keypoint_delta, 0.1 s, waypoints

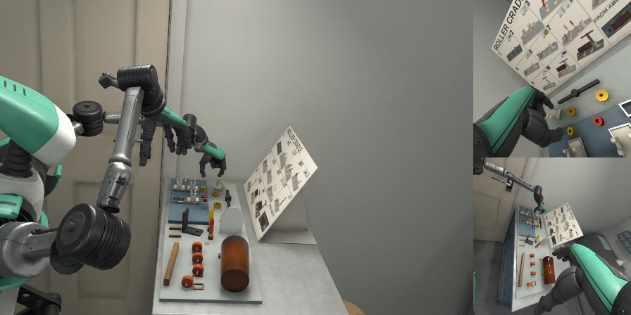R -136 413 1063, 0 100 -1, 50 1 87, 96, tips 15 -12 123, 21 106 124, 4 106 125, -13 107 122, -28 104 102. L -19 692 1639, -6 98 20, -96 0 -28, 27, tips 15 -18 124, 15 -76 126, 6 -44 74, -10 -40 66, -22 -39 60. Base. Camera 1648, 4 35 93, 99 -10 0

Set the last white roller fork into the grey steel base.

R500501500502499501503499500 L503500512506499519519498498t500500500i500500500m500500499r500500500l500500500
